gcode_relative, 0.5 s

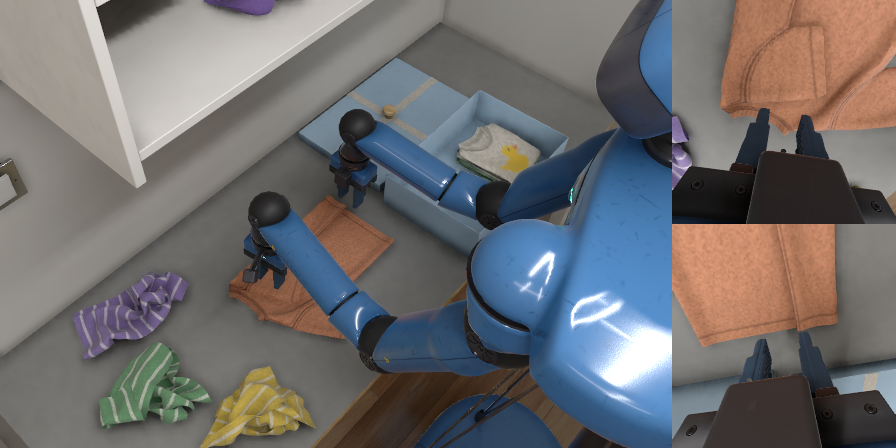R 600 -132 80, 4 -1 -100, 100 0 4, 32. L 586 145 85, 6 0 -100, -99 -14 -6, 32. Base. Camera -37 705 1333, 39 -48 -79, -77 -64 1

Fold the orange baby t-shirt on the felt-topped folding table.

T1 G91 G1 X-63.3 Y0.8 Z-8.2 A0.0 B0.1 C0.0 S32.4
T2 G91 G1 X-85.0 Y-23.2 Z-8.4 A-0.4 B0.3 C10.8 S31.6
